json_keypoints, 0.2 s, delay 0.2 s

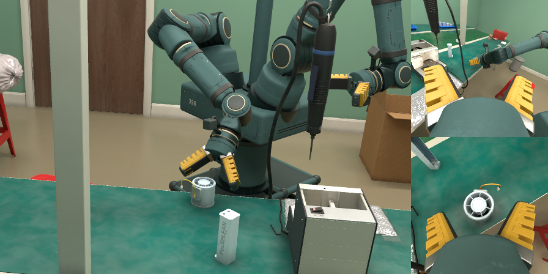R 545 348 50, 69 27 -67, 36 -93 0, 87. L 226 443 240, 96 -24 -14, -24 -97 4, 87. Camera 1327 1143 615, -64 -67 -38, -74 67 7
{"right": {"points": [461.9, 315.6, 130.3, 525.8, 397.9, 50.2, 564.3, 298.1, 49.9]}, "left": {"points": [110.5, 471.8, 257.1, 213.2, 391.2, 242.1, 238.4, 495.1, 238.3]}}

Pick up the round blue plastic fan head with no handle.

{"right": {"points": [462.1, 318.1, 128.1, 527.3, 399.2, 47.9, 564.3, 298.8, 47.8]}, "left": {"points": [110.5, 471.8, 257.1, 213.2, 391.2, 242.2, 238.5, 495.1, 238.3]}}
